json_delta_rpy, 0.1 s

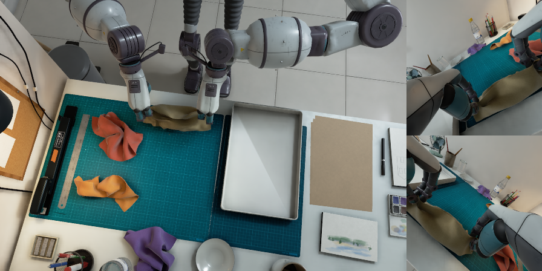R 561 -160 66, 0 2 -100, 99 17 0, 0, tips 22 51 151, 30 69 154, 6 69 154. L 544 42 67, 0 -1 -100, -100 -4 0, 0, tips 22 -52 152, 30 -70 154, 6 -67 153. Base. Camera 924 78 1038, -29 -3 -96, -14 99 1

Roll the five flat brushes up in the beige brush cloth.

{"right": {"position": {"x": 0.1, "y": -0.1, "z": 1.9}}, "left": {"position": {"x": 0.3, "y": -0.1, "z": 1.7}}}
